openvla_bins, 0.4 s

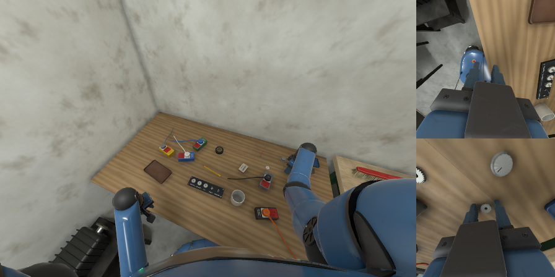R 530 206 907, -1 66 75, 85 -40 35, 40. L -290 334 663, -3 56 83, 74 -54 40, 30. Base. Camera 831, 0 -66 -75

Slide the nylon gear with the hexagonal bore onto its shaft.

128 129 129 128 128 128 0 128 128 128 128 128 128 80 128 128 128
